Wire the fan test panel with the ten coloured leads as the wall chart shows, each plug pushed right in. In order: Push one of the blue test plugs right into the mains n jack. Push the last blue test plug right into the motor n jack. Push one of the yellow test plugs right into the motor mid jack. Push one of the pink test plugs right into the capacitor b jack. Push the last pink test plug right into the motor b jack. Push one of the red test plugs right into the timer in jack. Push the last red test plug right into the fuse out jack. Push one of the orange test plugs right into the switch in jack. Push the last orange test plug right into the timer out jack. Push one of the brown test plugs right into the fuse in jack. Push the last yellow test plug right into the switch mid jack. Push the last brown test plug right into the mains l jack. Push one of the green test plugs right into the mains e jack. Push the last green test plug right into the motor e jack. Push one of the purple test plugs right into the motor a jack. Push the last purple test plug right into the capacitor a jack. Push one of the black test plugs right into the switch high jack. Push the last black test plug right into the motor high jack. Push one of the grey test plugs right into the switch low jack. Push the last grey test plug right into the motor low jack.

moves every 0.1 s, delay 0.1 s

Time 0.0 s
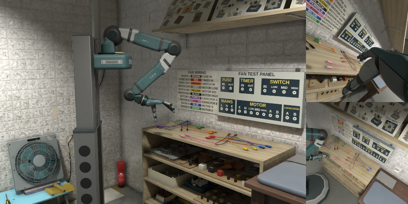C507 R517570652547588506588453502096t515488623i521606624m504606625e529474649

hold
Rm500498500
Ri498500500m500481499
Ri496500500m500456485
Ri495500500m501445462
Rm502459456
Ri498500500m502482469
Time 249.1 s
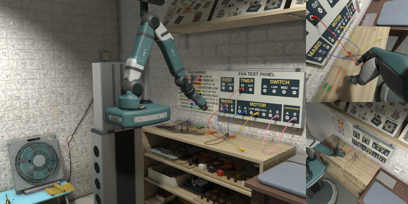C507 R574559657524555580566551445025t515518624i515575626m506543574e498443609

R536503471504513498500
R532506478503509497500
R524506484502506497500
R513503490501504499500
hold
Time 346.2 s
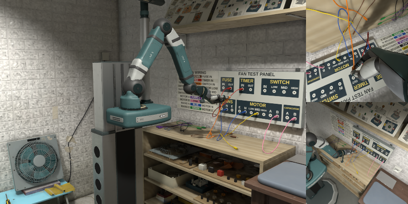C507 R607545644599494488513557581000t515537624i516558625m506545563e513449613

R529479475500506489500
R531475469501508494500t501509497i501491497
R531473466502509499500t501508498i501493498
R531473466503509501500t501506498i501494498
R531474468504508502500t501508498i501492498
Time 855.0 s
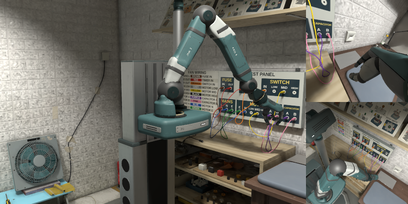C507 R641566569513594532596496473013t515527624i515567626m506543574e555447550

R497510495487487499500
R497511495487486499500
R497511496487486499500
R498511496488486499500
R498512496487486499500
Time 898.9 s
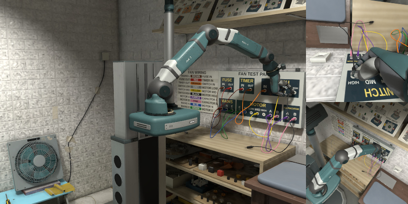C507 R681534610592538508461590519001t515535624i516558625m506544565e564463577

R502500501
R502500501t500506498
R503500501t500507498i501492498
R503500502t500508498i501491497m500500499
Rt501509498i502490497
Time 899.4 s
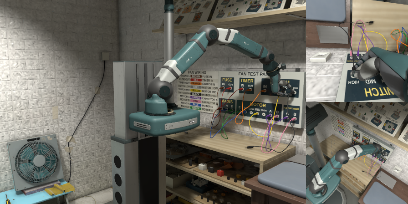C507 R682534611592539508461590519001t515535624i516558625m506544565e565463577

Rt501510497i502489496m500501498
Rt500512497i502488496
Rt500512496
hold
Ri502487495
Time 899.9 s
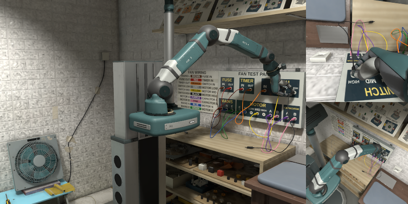C507 R682534611592539508461590519000t516536624i516558626m506545563e565463577

Rt500513496i502485495
hold
R502501502t500514495
R503501503i503484494
hold
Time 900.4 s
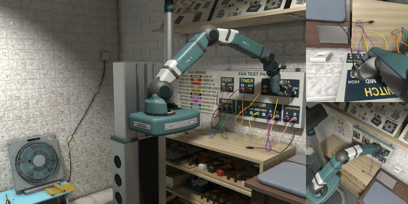C507 R682534611592539508461590519000t516536624i516558626m506545563e565463577

R502501502500500500500
R502500501
hold
hold
hold
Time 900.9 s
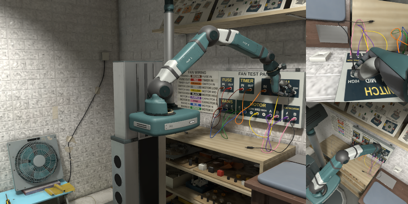C507 R682534611592539508461590519000t516537624i516558626m506545563e565464577

hold
R503501502
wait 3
R501500500
hold
R501501501
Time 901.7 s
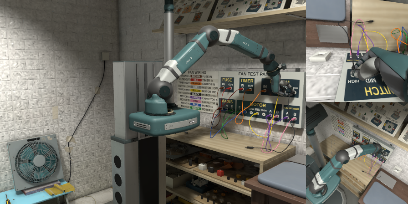C507 R683534612592539508461590519000t516537624i516558626m506545563e565464577

hold
hold
hold
R500500500
hold
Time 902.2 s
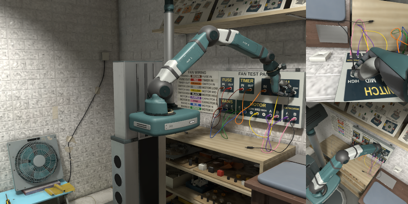C507 R682534612592539508461590519000t516537624i516558626m506545563e565464577

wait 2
Ri502485494
Rt500508497i501490496m500499503
Rt500500499i500499499
Rt499495501i499505500m500499510
Rt499495501i499505500m500499509
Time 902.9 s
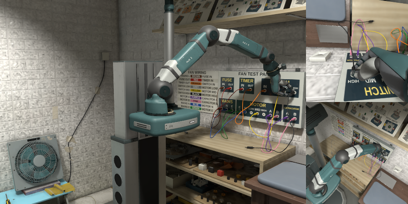C507 R682534612592539508461590519001t516535624i516559625m506544565e565464577

Rt499495501i499505500m500500508
Rt500498500i500502500m500501505
Rm500501504
R500500500501500499500i500499500
R501502500503501495500
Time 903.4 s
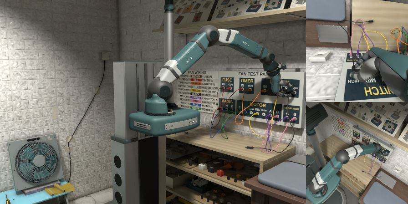C507 R683534612592538508461590519008t515531625i515564626m506544576e565464577

R501503499505502491500
R500503498506503489500m500500499
R499502498505502490500
R499501498503501495500
Rm500500499
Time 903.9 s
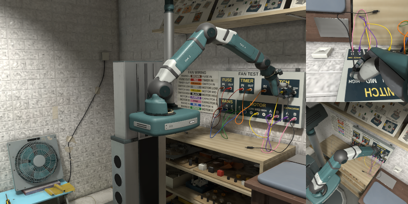C507 R683535611597523507476593528007t515531624i515563625m506544576e562461576

Rm500500498
Rt500505500i501495500
hold
Rt500505500i501495500
Rt500501500i500496500
Rt501512496i502487496m500500499
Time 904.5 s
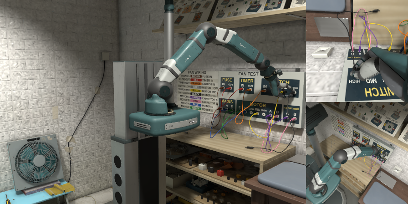C507 R683535611597523507476593528002t515534625i516559626m506544574e562461576

R500500500t502524490i504476489m500500497
Rt504532485i506469483
R501499501i506470484m500500497
R503498502m500500497
R505498504m500500497
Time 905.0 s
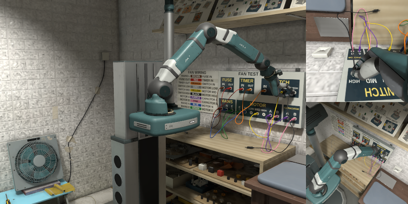C507 R683535611597523507476593528000t515536624i516557625m506544571e562461576

R506498505m500500497
R507498506500499499500
R509498508m500500497
R510498508
R508498507
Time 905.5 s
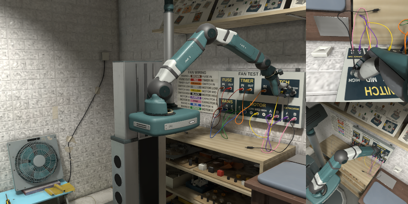C507 R684534612597523507476593527000t517537624i516557625m506544567e563462577

R508497506m500500497
R508497506
hold
hold
R503499501t501529486i506471485m500500499
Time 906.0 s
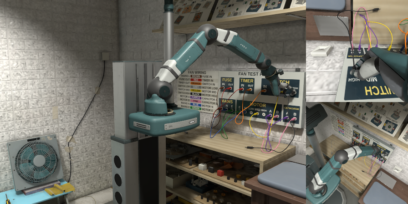C507 R684535613597524507475593527000t518537624i516557625m506545564e564462577

R500499498t500521492i504480491m500500502
R499499498t499505498i501495498m500497505
R498499498t498495500i499505500m500499506
R490498497t498490500i499509500m500500505
R480496494t498490500i499510500m500500505
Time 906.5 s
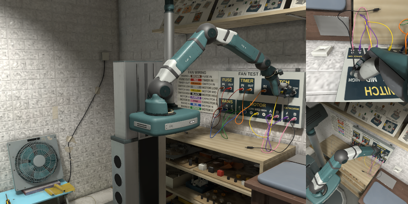C507 R684535612597523507476593527002t516534624i516560625m506543569e563461577

R469495488501501500500t499494500i500506500m500500505
R461496483502502501500t500498500i500502500m500501505
R457500480504505502500t500501500i500499500m500501502
R454503478506508502500
R454506478508510503500
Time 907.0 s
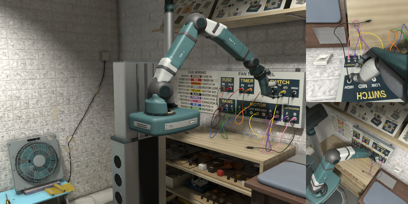C507 R664533604597523503477592533013t515527624i515567625m507544575e550451572

R455508480509512504500
R460510485511513505500
R466511492512513505500
R472512498512513505500
R476513501512513506500
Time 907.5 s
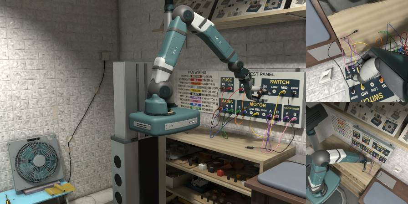C507 R642539596594531487481581555013t515527624i515566625m507544575e534444567

R479514504512513506500
R480514506512512506500
R481513507512513506500
R481513507513513506500
R481514507513513506500
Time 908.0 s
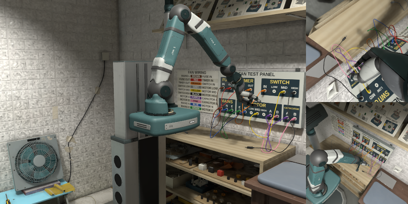C507 R631547597585546474489564576013t515527624i515566625m507544575e531443567

R481514507512513507500
R482514507512513507500
R482514508512513506500
R483514508512512506500
R484515508511512506500
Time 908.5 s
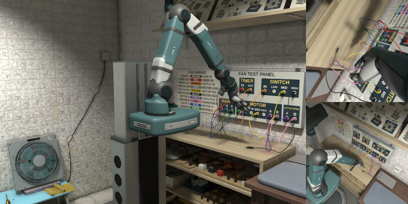C507 R620555601571562467503544590013t515527624i515566625m507544575e530443568

R485516509511513507500
R486516510511513507500
R487517510511513507500
R487518510511513507500
R488518512511513507500
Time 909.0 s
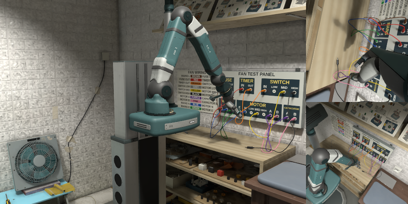C507 R612564605554577466522526594013t515527624i515566625m507544575e533444570

R489519513511513507500
R490520513511513507500
R490521512511514507500
R490520512511514507500
R490520513511514507500
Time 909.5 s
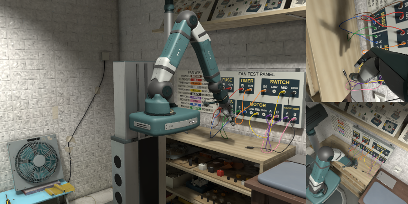C507 R606576612535590472543511590013t515527624i515566625m507544575e540447576

R490520512511513507500
R491519512510512507500
R492515510508510506500
R494511507506508504500
R496506503
